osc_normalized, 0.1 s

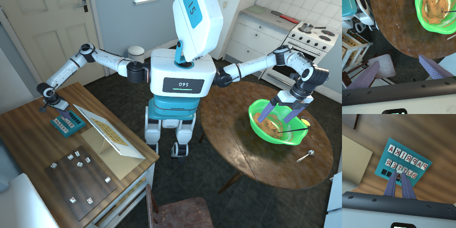R 67 -685 79, -12 5 -99, -40 -92 0, 16. L 337 424 430, 0 0 -100, 0 100 0, 128. Base. Camera 805 -179 1003, -64 14 -75, 7 99 12

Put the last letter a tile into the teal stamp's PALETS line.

[-0.087, -0.006, -0.013, -0.004, 0.002, -0.140, 0.89, 0.000, 0.000, 0.000, 0.000, 0.000, 0.000, -1.00, 0.000, 0.000, 0.000]
